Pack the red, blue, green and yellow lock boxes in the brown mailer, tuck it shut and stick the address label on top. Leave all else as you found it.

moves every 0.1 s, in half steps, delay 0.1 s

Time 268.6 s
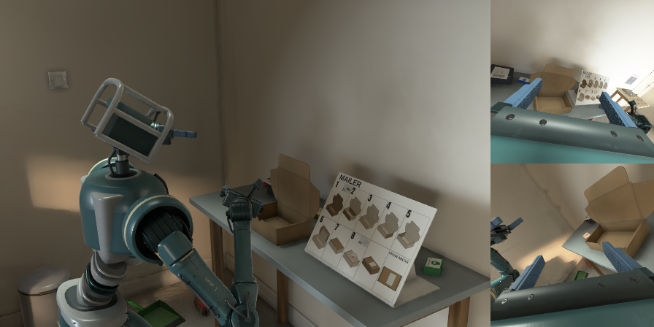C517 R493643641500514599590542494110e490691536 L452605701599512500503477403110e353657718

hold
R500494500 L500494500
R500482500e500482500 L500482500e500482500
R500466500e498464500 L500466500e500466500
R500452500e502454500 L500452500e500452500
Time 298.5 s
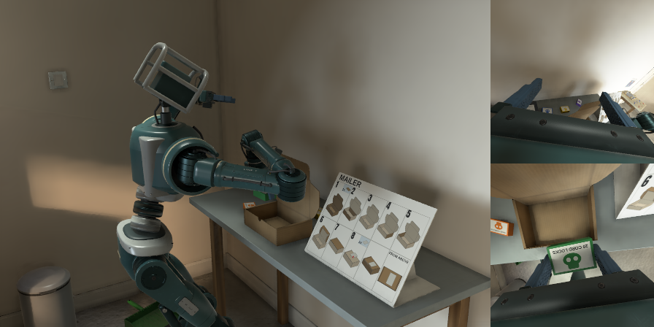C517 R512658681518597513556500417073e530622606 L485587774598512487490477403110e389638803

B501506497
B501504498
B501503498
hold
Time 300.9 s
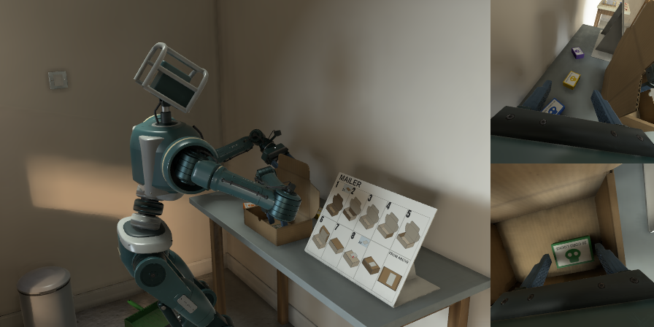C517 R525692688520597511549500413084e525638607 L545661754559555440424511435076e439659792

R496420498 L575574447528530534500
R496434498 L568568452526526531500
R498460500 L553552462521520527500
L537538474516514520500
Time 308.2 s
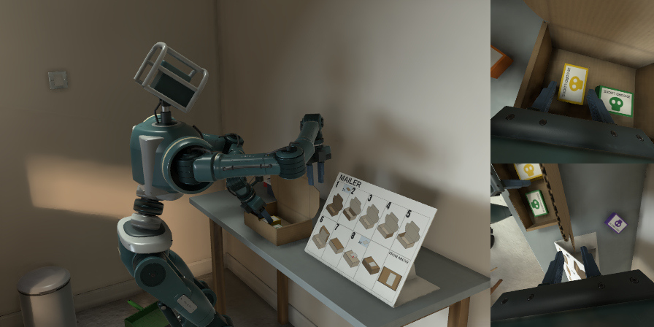C517 R558648677505600493587500549033e530607612 L513691708550582528549500413059e482630766

L488422551495508507500
L481452588491514511500
L476478614488516513500
L475488624488518513500
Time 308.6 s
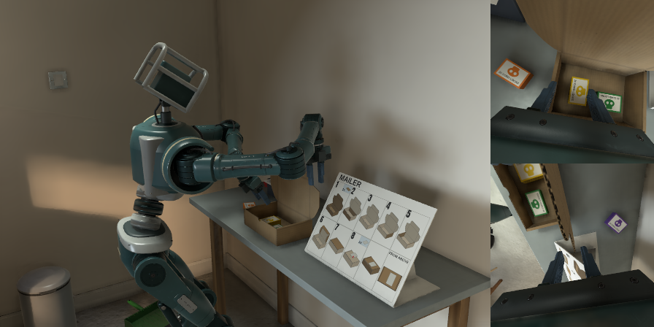C517 R558648677505600493587500549033e530607612 L511676718548585523544499410059e476619780

L481490627490518515500
L491486626490518515535
L509480624492516515500
L528476620494516515500
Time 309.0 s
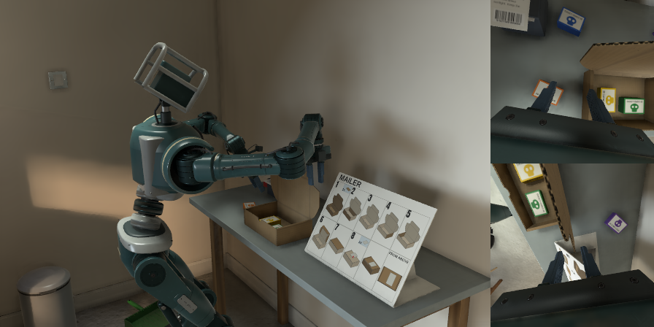C517 R558648677505600493587499549033e530607612 L508673744541591510533496406060e450615804

L552472607498516516500
L572474589500514516500
L596490560500510514500
L611512533501508512500
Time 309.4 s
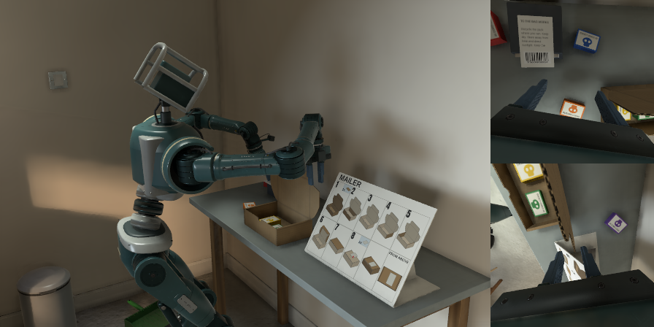C517 R558648677505600493587499549033e530607612 L519668766531595504523497403094e441612808

L615536502501504510500
L607546479501502508500
L586546468502500504500
L562536471502498502500
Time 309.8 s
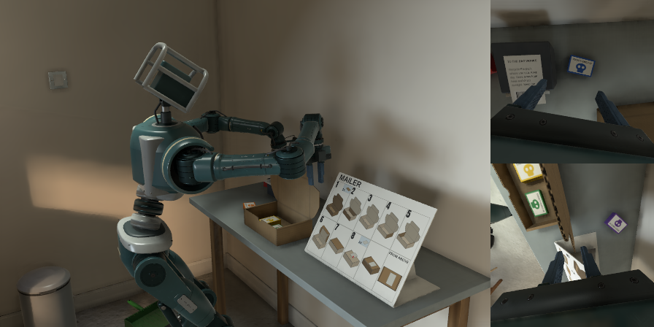C517 R558648677505600493587499549033e530607612 L542674768523597503520499402094e460615797

L532522484
L511510493
hold
hold
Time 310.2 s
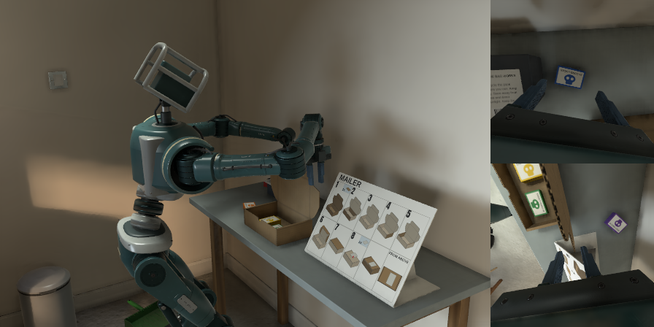C517 R558648677505600493587500549033e530607612 L550678764522598504521500402094e468617789

L504526502
L507554505
L511578507e510530485
L513584508
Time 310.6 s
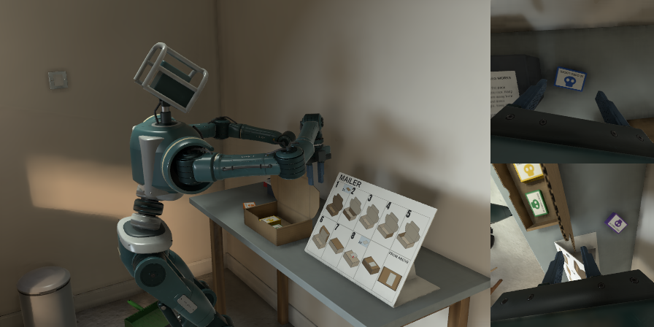C517 R558648677505600493587500549033e530607612 L551684764522598504521500402094e469620789

L511574507
L507558505502502500500
L506530503
hold
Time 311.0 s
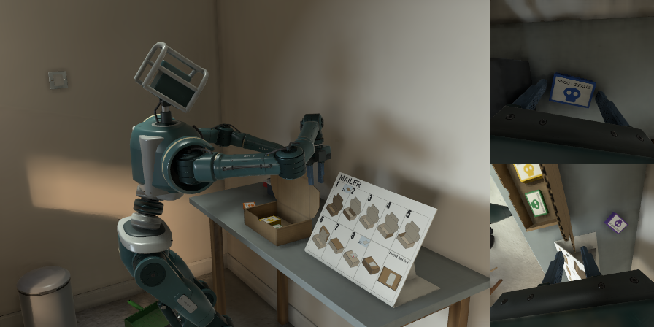C517 R558648677505600493587500549033e530607612 L553699766522598504520500402094e471627785

hold
L500500500500500500474
L500500500
hold
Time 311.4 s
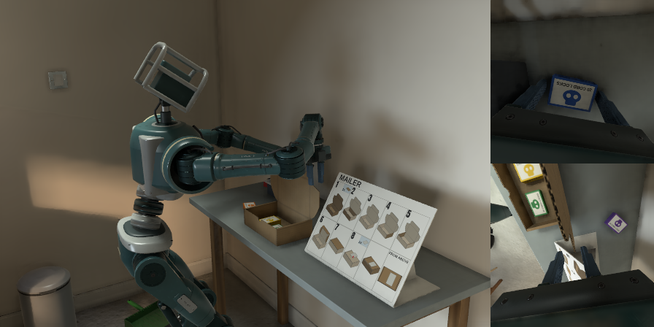C517 R558648677505600493587500549033e530607612 L554700766522597505519500402092e472627784

hold
hold
hold
L500496500
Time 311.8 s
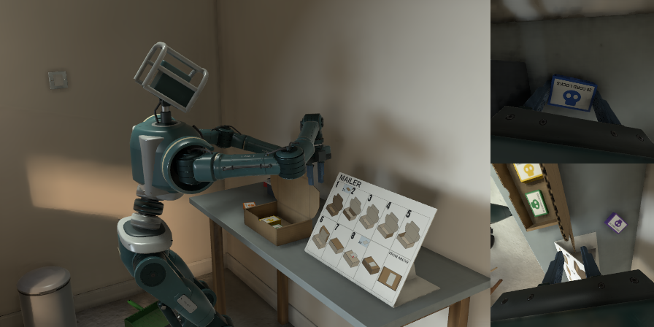C517 R558648677505600493587500549033e530607612 L554700766522598505519500402073e472627784

L500478500
L500456500
L500434500
L500420500498500500500
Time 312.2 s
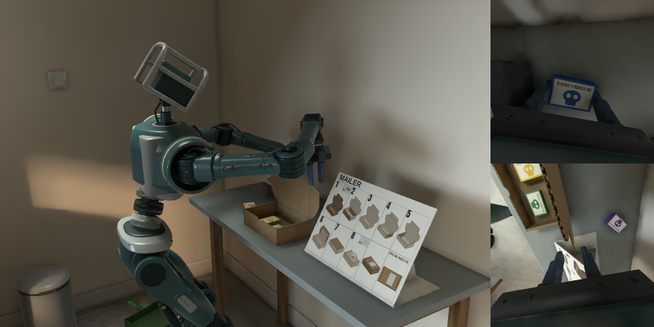C517 R558648677505600493587500549033e530607612 L553694766522597505520500402073e471625785

L500426498
L500444500500500500500
L500470500
L500488500
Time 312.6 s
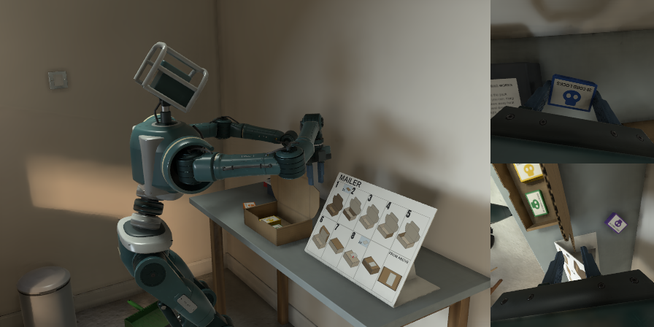C517 R558648677505600493587500549033e530607612 L554681766522597504520500402073e470618787

hold
hold
L475488505498500500500
L446472512496498500500
L413454516492494499500
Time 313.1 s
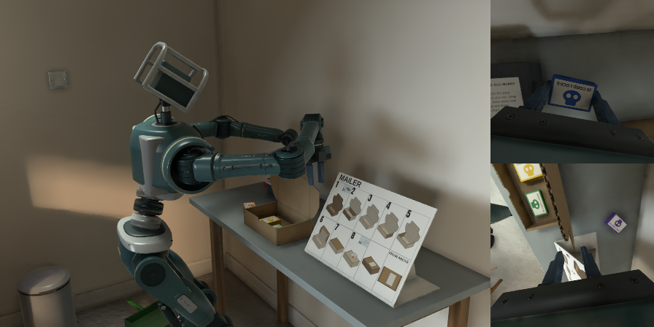C517 R558648677505600493587500549033e530607612 L552679766522597504520500402073e469617789

L392450511492492499500
L378456493494490499500
L375468471498486500500
L380484445504484500500e442482527
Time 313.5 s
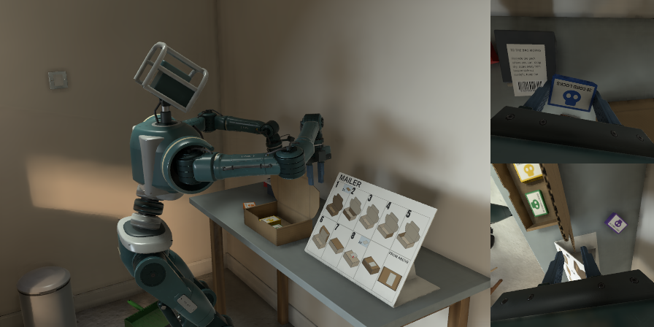C517 R558648677505600493587500549033e530607612 L531670768524597501525495403073e452613803

L390500426506480501500e470486513
L409510406508480501500
L426516392508480501500
L460516376506484501500
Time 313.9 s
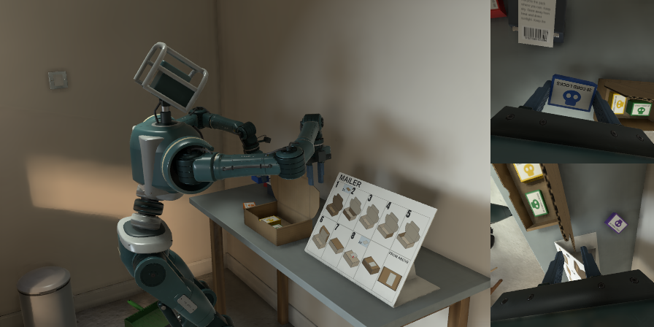C517 R558648677505600493587500549033e530607612 L508669754524597507537498407073e445611806

L492518368504486502500
L522516368
L544512370498494502500e609506398
L556510372
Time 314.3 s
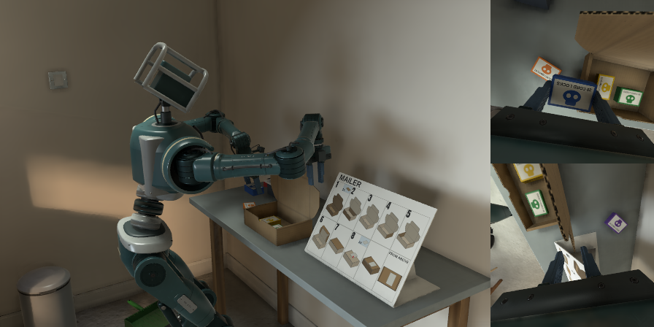C517 R558648677505600493587500549033e530607612 L504672728522597513546501411073e466613792

L559510374498498502500
L561510376496498502500
L560510382496498502500
L550508401
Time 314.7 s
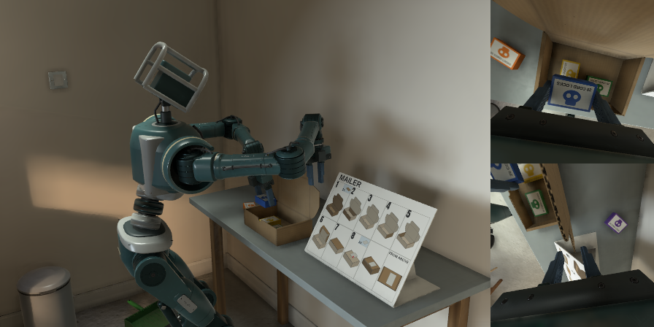C517 R558648677505600493587500549033e530607612 L515674702520597512548501412073e483615767

L537506428498500500500
L521502462
L507500489498500500500
L502500500
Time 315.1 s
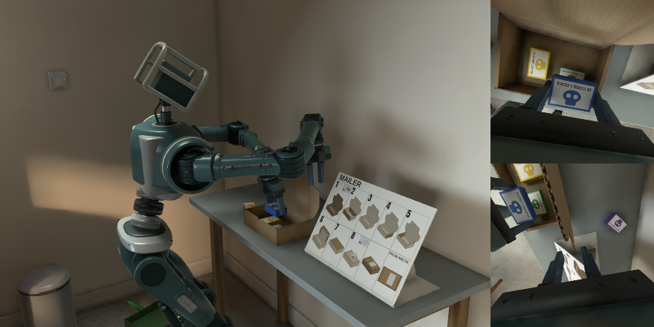C517 R558648677505600493587500549033e530607612 L523676686519597512549501413073e488616751

hold
L502504502
L507520509
L510538513
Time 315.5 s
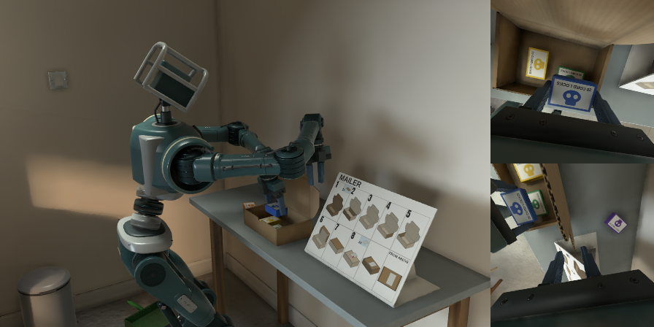C517 R558648677505600493587500549033e530607612 L523676686520597511549500413073e488617751

L510558513
L509568509
L505560505
L502542502500502500514
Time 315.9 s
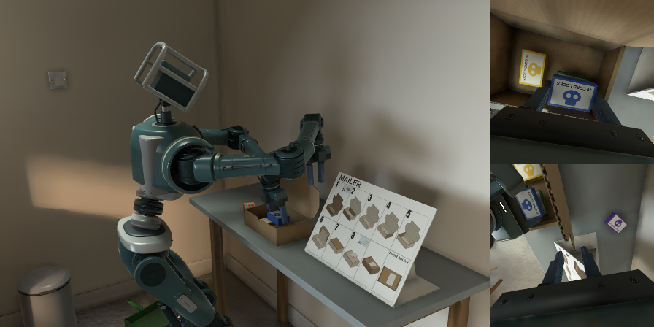C517 R558648677505600493587500549033e530607612 L525687688519597511549500413073e488622752

L500522500500502500511
hold
hold
L498494500
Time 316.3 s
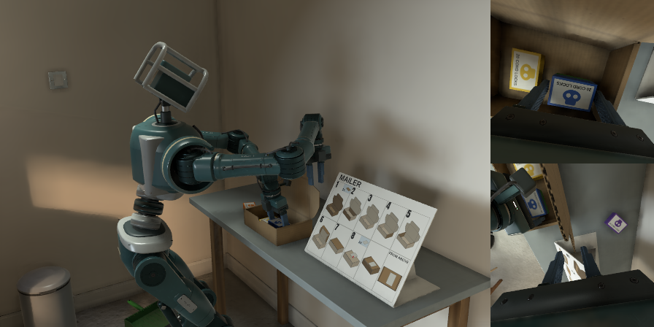C517 R558648677505600493587500549033e530607612 L525693688519598511548500412084e487625751

L496470500
L493444505500498498500
L480434532500496498500
L462440564500492498500
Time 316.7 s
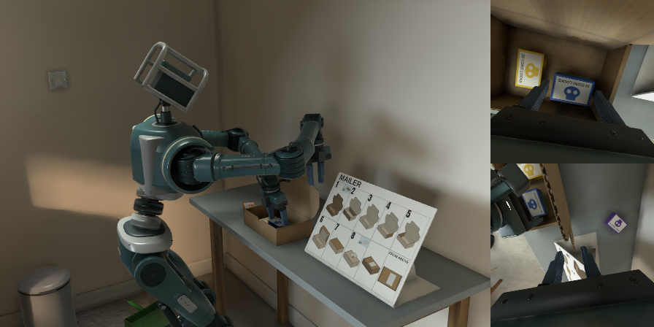C517 R558648677505600493587500549033e530607612 L524687688520597511548500413084e488622753

L448464596500488498500
L440488616502486498500
L437502625502486498500
L438502628502486498500e425490608
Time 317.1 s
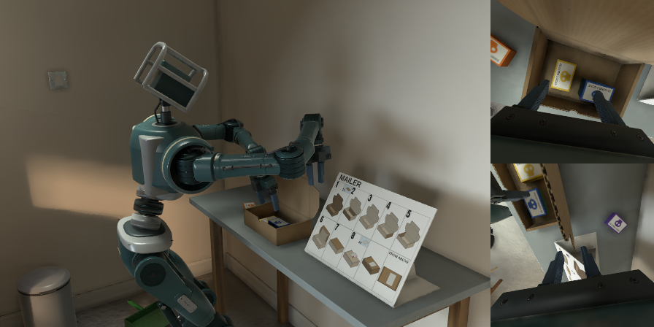C517 R558648677505600493587500549033e530607612 L515679706521597512555499416084e481617771

L444500630502486498500e410484608
L456500634502488498500e399488599
L471502638502490500500e393492588
L489502638500492502492e395492570
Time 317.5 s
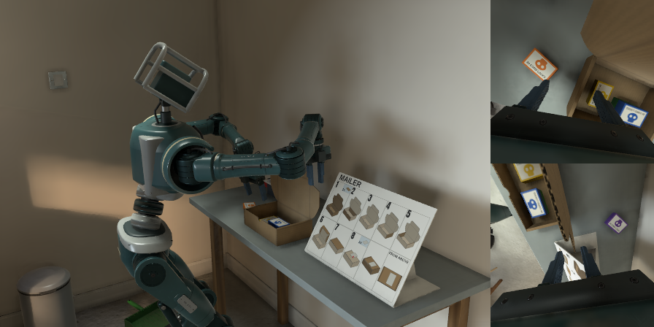C517 R558648677505600493587500549033e530607612 L505678734522596515562498422084e464615794

L506500638500494502500e403492555
L520498635500496502500e419494539
L528498634e434496526
L534498635500498502500e449498520
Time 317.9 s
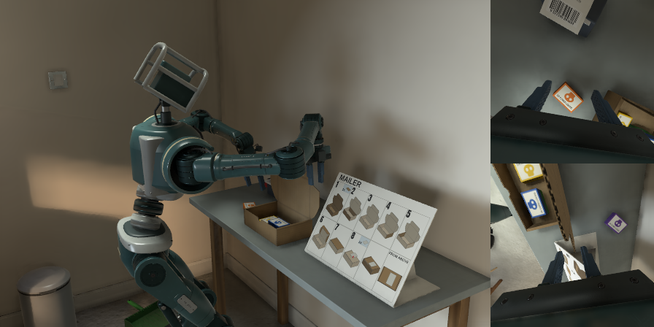C517 R558648677505600493587499549033e530607612 L506679762520597516566499425076e443614807

L534498633e464500512
L534498633500498502500e477500509
L535496631e492500503
L535496631500498500500e506502499
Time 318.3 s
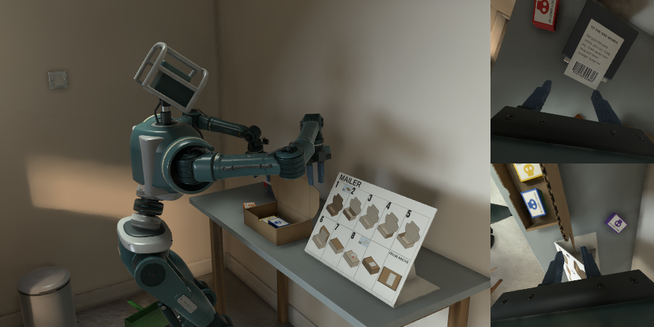C517 R558648677505600493587500549033e530607612 L514678790518597515567499426076e435613810

L535498631500498500500e517502496
L533498625500498500500
L530498602500498500500
L521500575
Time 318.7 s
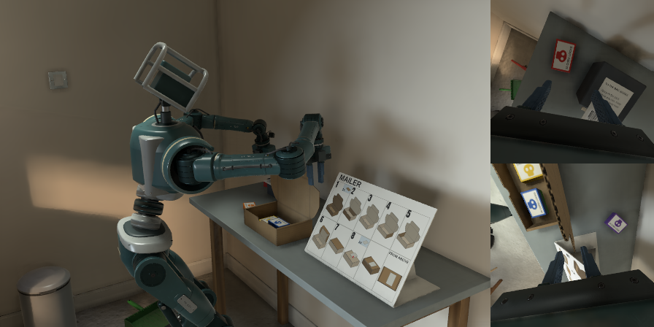C517 R558648677505600493587499549033e530607612 L522678817517597515568500427076e438614809

L513500540
hold
L502500500500500500500
hold
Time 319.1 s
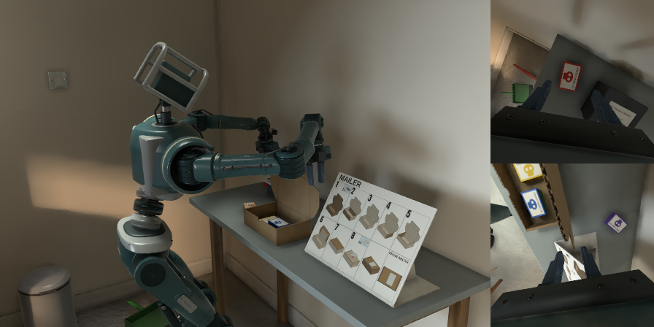C517 R558648677505600493587500549033e530607612 L525677827517597515568500427076e442615808

hold
hold
L500500498
L502514502
L503538506
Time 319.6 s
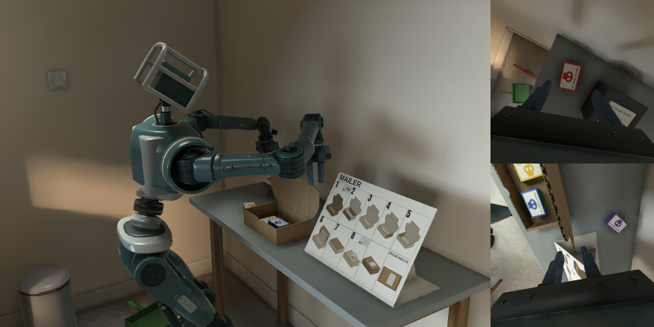C517 R558648677505600493587500549033e530607612 L525677827516597515568500427076e442615808

L505564511500502500500
L504584515
L504582515
L505568511
